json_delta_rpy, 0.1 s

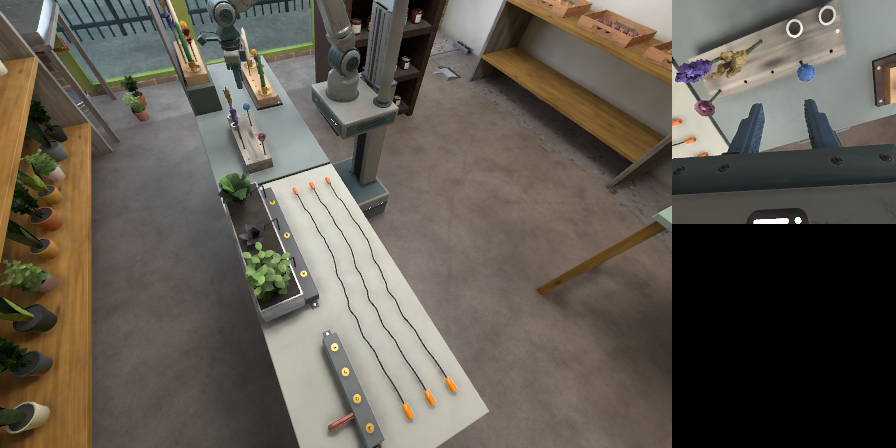R 535 45 280, 0 -1 -100, -29 -96 1, 41. Base. Camera 712 1116 873, -28 -48 -83, -88 47 4

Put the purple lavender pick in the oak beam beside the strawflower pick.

{"arm": {"position": {"x": 11.1, "y": 21.0, "z": -1.3}, "rotation": {"roll": -0.2, "pitch": -0.1, "yaw": -6.0}}}
